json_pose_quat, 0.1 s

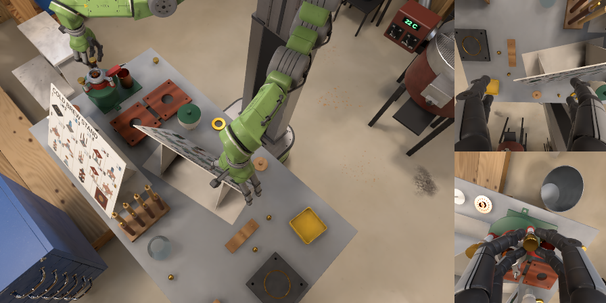R 516 -435 178, 0 0 -100, -93 -36 0, 14, tips 18 -15 146, 18 15 147, -18 15 147, -18 -15 146. L 503 331 313, 0 0 -100, 0 -100 0, 126, tips 18 74 147, 18 -74 147, -18 -74 147, -18 74 147. Base. Camera 762 532 1188, -31 -29 -90, -72 70 3
{"right": {"position": [0.516, -0.435, 0.178], "rotation": [0.001, -0.825, 0.565, 0.002], "gripper": 0.014, "thumb": [0.018, -0.015, 0.146], "index": [0.018, 0.015, 0.147], "middle": [-0.018, 0.015, 0.147], "ring": [-0.018, -0.015, 0.146]}, "left": {"position": [0.503, 0.331, 0.313], "rotation": [0.001, -1.000, 0.000, 0.001], "gripper": 0.126, "thumb": [0.018, 0.074, 0.147], "index": [0.018, -0.074, 0.147], "middle": [-0.018, -0.074, 0.147], "ring": [-0.018, 0.074, 0.147]}, "base": [0.000, 0.000, 0.000]}

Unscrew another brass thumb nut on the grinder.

{"right": {"rotation": [0.001, -0.654, 0.756, 0.002], "gripper": 0.013, "middle": [-0.018, 0.015, 0.146]}}
